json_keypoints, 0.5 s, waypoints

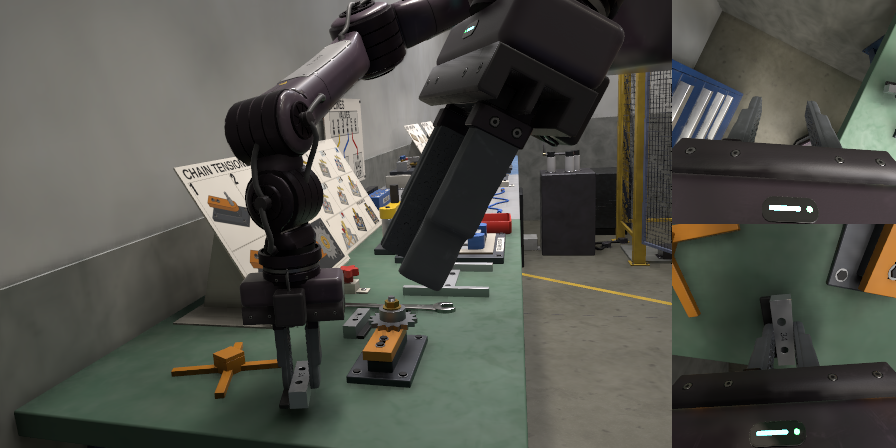R 489 31 34, 0 0 -100, -99 12 0, 19. L 413 352 252, 50 0 -87, 0 -100 0, 48. Base. Camera 468 627 319, -5 -98 -18, -99 7 -8
{"right": {"points": [489.0, 31.8, 153.7, 509.0, 29.1, 33.8, 469.8, 33.6, 33.6]}, "left": {"points": [353.1, 352.4, 356.3, 412.6, 317.9, 252.2, 412.7, 385.8, 252.0]}, "base": [0.0, 0.0, 0.000]}

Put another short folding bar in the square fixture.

{"right": {"points": [463.1, -45.8, 210.4, 491.4, -39.2, 93.2, 464.1, -39.6, 89.8]}, "left": {"points": [352.7, 352.3, 356.4, 412.2, 317.9, 252.3, 412.3, 385.9, 252.2]}, "base": [-0.1, 0.1, 0.000]}
